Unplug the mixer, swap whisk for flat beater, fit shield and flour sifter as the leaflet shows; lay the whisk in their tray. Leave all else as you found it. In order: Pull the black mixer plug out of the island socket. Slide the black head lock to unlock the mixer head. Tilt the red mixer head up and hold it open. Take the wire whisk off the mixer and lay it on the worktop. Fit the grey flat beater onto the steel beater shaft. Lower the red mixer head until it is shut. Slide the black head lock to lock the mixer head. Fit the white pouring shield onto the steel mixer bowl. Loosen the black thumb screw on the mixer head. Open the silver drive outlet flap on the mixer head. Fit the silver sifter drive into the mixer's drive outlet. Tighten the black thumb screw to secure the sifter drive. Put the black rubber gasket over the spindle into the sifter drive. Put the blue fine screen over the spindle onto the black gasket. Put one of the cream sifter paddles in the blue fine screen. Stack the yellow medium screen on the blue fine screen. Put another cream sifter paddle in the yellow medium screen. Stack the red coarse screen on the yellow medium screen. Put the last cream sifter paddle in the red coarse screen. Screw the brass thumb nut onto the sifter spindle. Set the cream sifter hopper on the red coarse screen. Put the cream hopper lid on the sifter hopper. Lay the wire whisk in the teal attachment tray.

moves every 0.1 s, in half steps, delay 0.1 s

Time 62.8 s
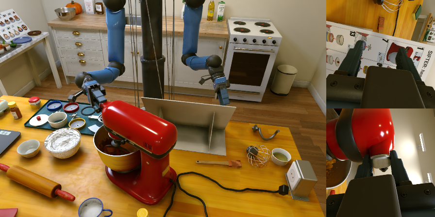C537 R443633428559502419502400499036e432653549 L577665475521565427493426433065e541654589

R504494498497500499500
hold
R504496498497500499500
hold
hold
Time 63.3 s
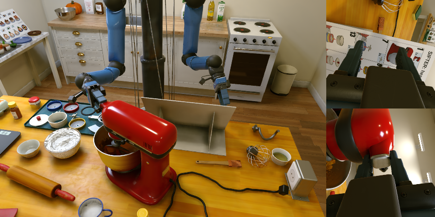C537 R443633428559501419500400499036e432653549 L577665475521565427493426433065e541654589

R502500499500500500500
hold
hold
hold
R500500500
hold
hold
hold
R500500500500500500514
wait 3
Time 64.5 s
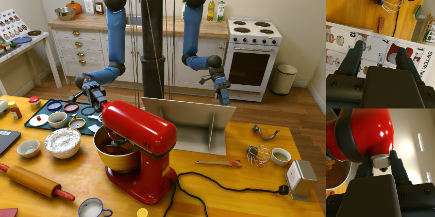C537 R443633428559500419500400500036e431653549 L577665475521565426493426433065e541654589

hold
hold
hold
R492498512
R479496531
R465494540512504492500
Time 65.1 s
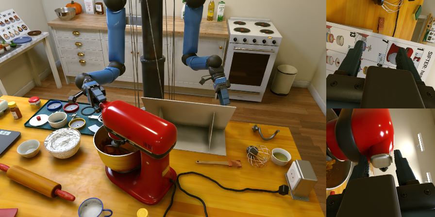C537 R442633429559501419500400499050e432653552 L577665475521565427493426433065e541654589

R456494539534510478500
R453490517550518465500
R450484487557526457500
R451480465561532455500
R452478451564536452500
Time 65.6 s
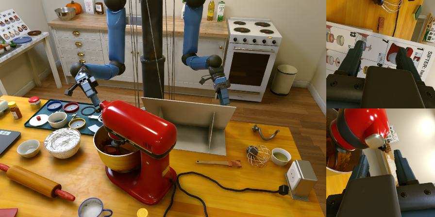C537 R429630433548519414471412464050e429652548 L577665475521564426493426433065e541654589

R456478445561540451500
R463478442561544451500
R480482439559544450500
R496484436557546451500
R516492434557548451500
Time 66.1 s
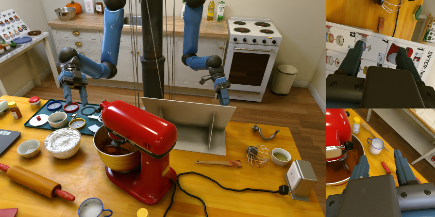C537 R421625419532548418426459447050e423645527 L577665475521565426493426433065e541654589

R535498432558548448500
R556506434558548448500
R575514436557548451500
R589522443558546453500
R598530454559544454500
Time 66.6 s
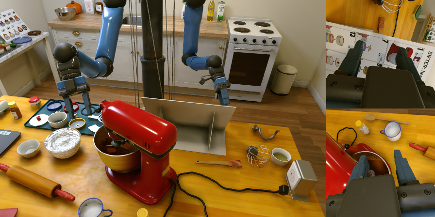C537 R435627399530576443405527487050e428623497 L577665475521565427493426433065e541654589

R599542467559544456500
R594554476559544461500
R578558483548536470500
R556560488529522483500
R534556494514510492500
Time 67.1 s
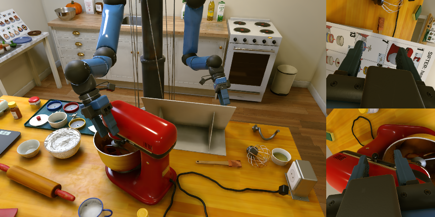C537 R459640391541587473424549542050e436606485 L577665475521565427493426433065e541654589

R520546496
R502530504
R480514515497500499500
R469506523
R463506525
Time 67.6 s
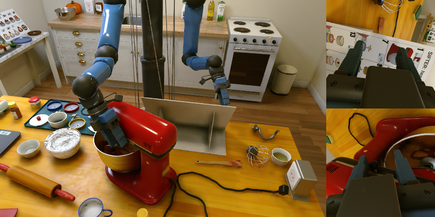C537 R461649392543587474426550545050e435609487 L578665475521565427493426433065e541654589

R467504524
R474504516
R484504509
hold
hold
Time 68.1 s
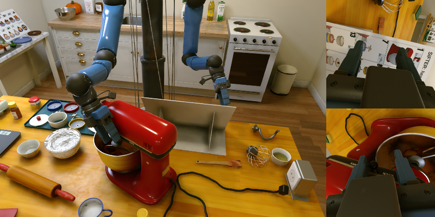C537 R456649396543586474426550545051e433613490 L578665475521565427493426433065e541654589

hold
hold
R476480511
R463454514500500500500
R448426516486502493500
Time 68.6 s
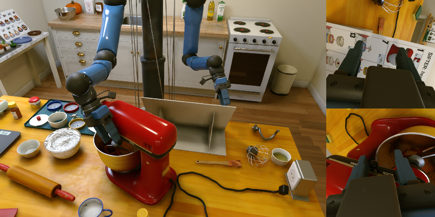C537 R455647396543587474426550545051e432613490 L578665474521565427493426433065e541654589

R448410516470504487500
R460414513459506481500
R474418511448508477500
R493422525444510472500
R509422544446512472500
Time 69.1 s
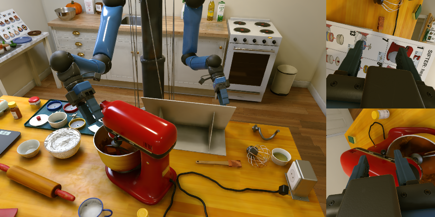C537 R443624400552564444438574527050e425628503 L577664475521564426493426433065e541654589

R520420570449514470500
R530420592452514466500
R533424604455514467500
R535428603460514470500
R529444579470510476500
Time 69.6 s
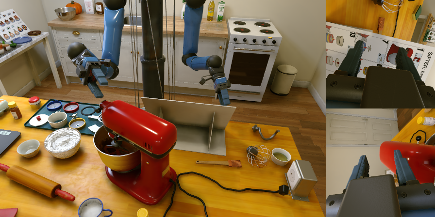C537 R449603422555518418465593497050e430647531 L577665475521565426493426433065e541654589

R520464550479506483500
R511482524
R502496505497500497500
hold
hold
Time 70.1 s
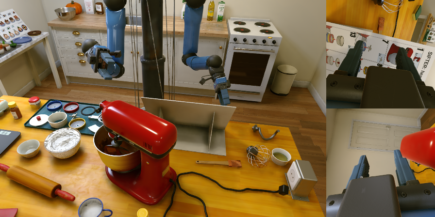C537 R453597431552502415474596487050e432650539 L577665475521565427493426433065e541654589

hold
B499497501
B496492503
B494485505
B491479507
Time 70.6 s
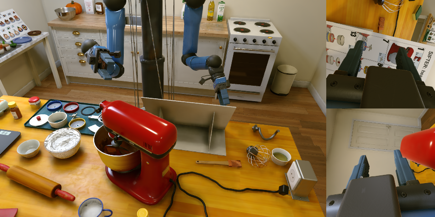C537 R452597432553502415474596486050e429650539 L576665476521565427494426433065e538654591

B489474509
B487469511
B486464512
B484461513
B483459514
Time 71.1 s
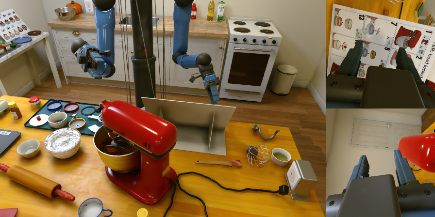C537 R440597434556502417475596485050e412650541 L563665483524565427496426433065e519654596

B482456515
B481454516
B480453516
B481453516
B481454516
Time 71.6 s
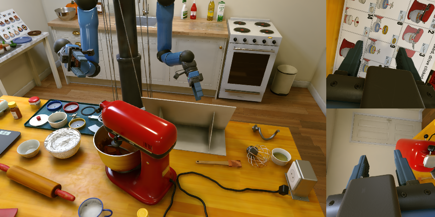C537 R423597437561502421476596484050e389650541 L543665493528565429500426433065e492654603

B482456515
B483459514
B485463513
B486467512
B488471510
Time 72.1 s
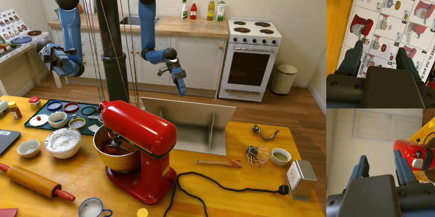C537 R408597438565502424477596482050e369650541 L524664501532564431504426433065e469654608

B490475508
B492481506
B494487505
B497493503
hold
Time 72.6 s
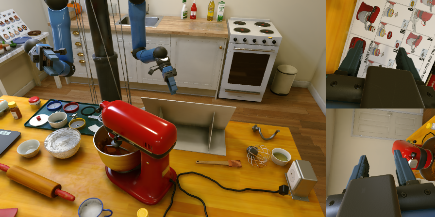C537 R400597438567502426477596482050e360650540 L515664504534564432505426433065e459654610

hold
hold
hold
hold
hold
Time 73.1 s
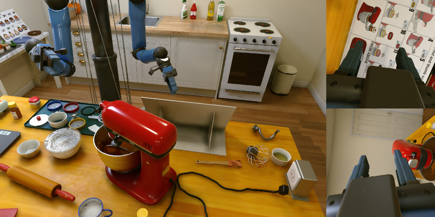C537 R401597438567502426477596482050e360650540 L516665504534565432506426433065e459654610

R502516479515492504478 L460506494511510506462
R507536457533482510500 L421516485525518513500
R510548443543476514500 L395522476536524517500
R508554435550474515500 L379524473541530519500
R507554436553474516500 L370524473544532520500
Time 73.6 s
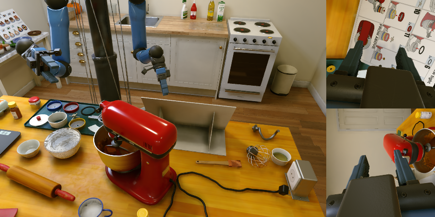C537 R403605429576524439471596502050e359642522 L497668500518579442501441419061e462654601

R503550442553474516500 L371526472546532521500
R501546449551476517500 L382528465544530520500
R503544453549476517500 L394532457543530518500
R504538461544480515500 L416534454540526515500
R502532466539484513500 L440536452534520513500
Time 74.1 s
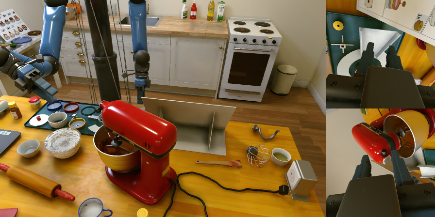C537 R404618414579557479452580536028e359619496 L466676490491597477483476404027e463648574

R502530471536486512500 L452536456532518512500
R500526476531490510500 L467530469528516509500
R499522483526494510500 L477524484523512507500
R499512492517498508500 L489514494513506505500
hold
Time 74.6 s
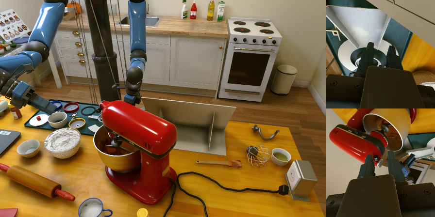C537 R404625407574567506440562552028e360597483 L456685481481598505471500404027e463639556

R499500503 L502498504500500500500
hold
hold
hold
hold
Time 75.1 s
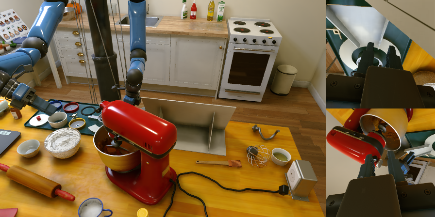C537 R404625407574568506440561552028e361597483 L456685481480598506471500404027e463639556

R501502497
hold
hold
hold
L498512501
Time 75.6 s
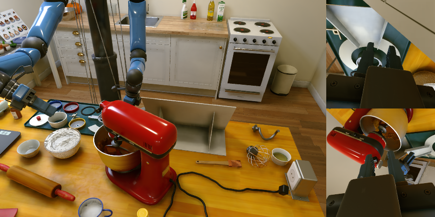C537 R404626407574568506440561552028e361597483 L456685481480598506471500404027e463639556

L496526502
L494534501
L494532501
L495530502
L495526504
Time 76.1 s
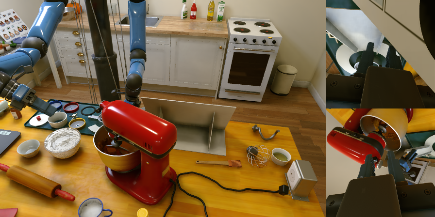C537 R404626407574568506440561552028e361597483 L455692481480598506471500404027e463640557

L497518503
L496510502
L498504501
hold
hold
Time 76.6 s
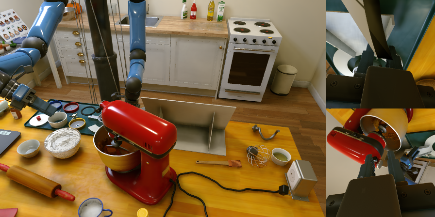C537 R404626407574568506440561552028e361597483 L454696481481598506471500404027e462640558

hold
hold
hold
L498498501
hold
hold
hold
L501500502500500500473
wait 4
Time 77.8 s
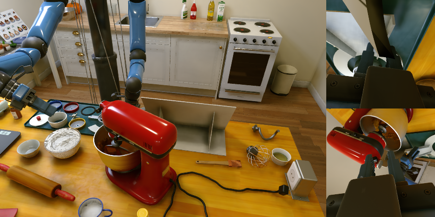C537 R404626407574568506440561552028e361597483 L454696482480598506471500404014e462640558

hold
hold
hold
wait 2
L500480500
L497458499500502500500
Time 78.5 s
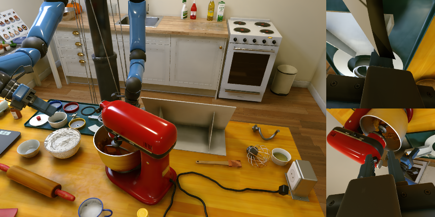C537 R404626407574568506440561552028e361597483 L454695482481598506471500404002e462640558

L495438498502510499500
L490430498502520499500
L479440492500534500500
L469456485500544500500
L461466480499548498500
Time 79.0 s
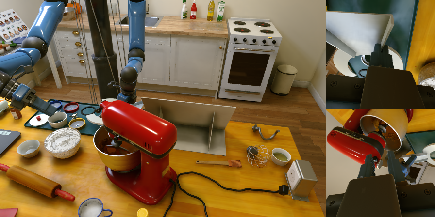C537 R404626407574568506440561552028e361597483 L450679480484598510448500415002e460636552

L455470478499548498500
L451470478497550499500
L451470478498550501500
L454472479498548501500
L455472478497548499500
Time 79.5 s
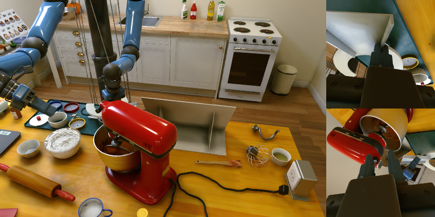C537 R404626407574568506440561552028e361597483 L437672473491598515415500448002e452627543

L457472482499548498500
L458472484499550498500
L459472486499550498500
L459470487498548496500
L462468488498548496500
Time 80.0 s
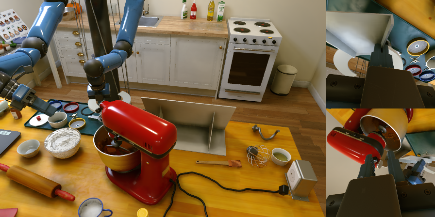C537 R404626407574568506440561552028e361597483 L426664468501599515400502493002e444618536

L463470490498548496500
L463468490496548495500
L462468493493550494500
L463468495493548494500
L462468497493548494500
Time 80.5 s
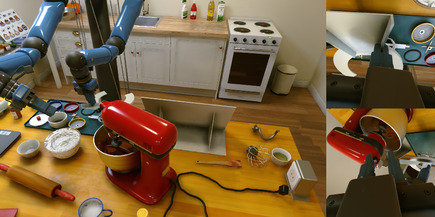C537 R404626407574568506440561552028e361597483 L415656465511599508408508539002e435613535

L461468500493548494500
L461470502493548494500
L462472504491548495500
L464474507491548495500
L468476512493548494500
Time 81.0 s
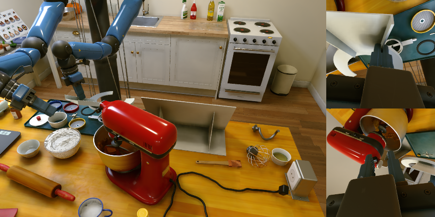C537 R404626407574568506440561552028e361597483 L405648466517598493436516575002e428614539

L471480513496548495500
L475484513496548495500
L480486513498550495500
L483490512502550495500
L487494510504548494500
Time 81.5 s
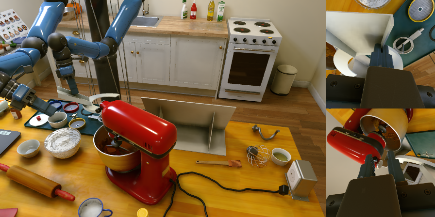C537 R404626407574568506440561552028e361597483 L398644469515597483478520596002e425618543

L494496507504548494500
L500498504505548491500
L504500500507548490500
L507502497508548492500
L515502494509548491500
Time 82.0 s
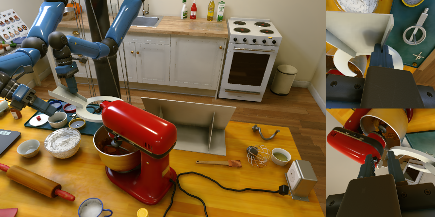C537 R404626407574568506440561552028e361597483 L398644469513598482525514596002e426619544

L518504492509548490500
L525504487510546489500
L529504483510544489500
L528502483509534491500
L520502491506522493500
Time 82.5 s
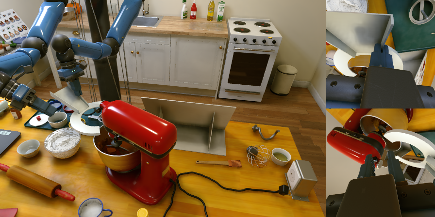C537 R404626407574568506440561552028e361597483 L405646466515598486562501578002e428617541

L511498495501512497500
hold
hold
hold
L514500492
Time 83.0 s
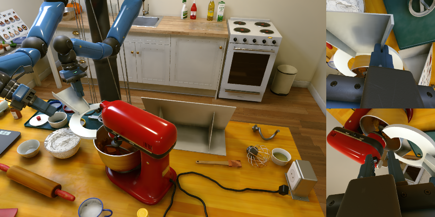C537 R404626407574568506440561552028e361597483 L406646465515598486567500575002e429617540

L529502481
L541504473
L547504468
L547504468
L547504468499502498500
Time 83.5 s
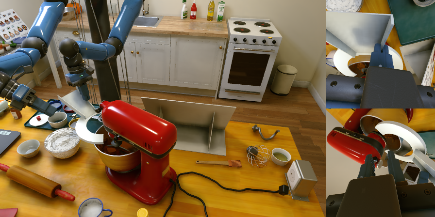C537 R404626407574568506440561552028e361597483 L417647458515598487567500575002e434615537

L544504472
L542500472
L540500476498500501500
L535500476
L533500476
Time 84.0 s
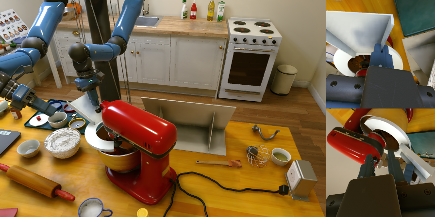C537 R404626407574568506440561552028e361597483 L428649450515598486567500574002e440612533

L532498479
L528502483
L518506487
L510510493
L502510499
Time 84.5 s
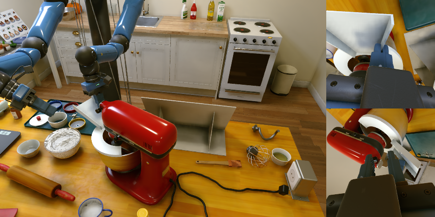C537 R404626407574568506440561552028e361597483 L435650446515598486567500574002e443610530

L498510501
L498506501
hold
hold
L501500502500500500524
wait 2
